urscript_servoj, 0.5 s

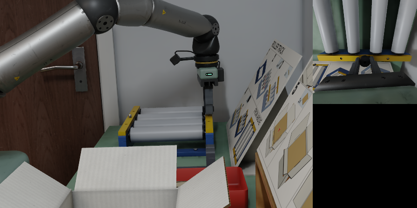R joints -13 56 42 61 -35 74 46, 604 355 89, 0 0 -100, -8 100 0, 30. Torso joints 462. Camera 575 -984 400, -9 97 -21, 100 7 -6
servoj([-0.2219, 0.9808, 0.7265, 1.0641, -0.6141, 1.2921, 0.7954])
rq_move(185)
set_torso([0.462])

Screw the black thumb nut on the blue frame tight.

servoj([-0.3165, 0.9309, 0.5062, 1.0613, -0.4254, 1.2449, 1.8820])
rq_move(255)
set_torso([0.464])
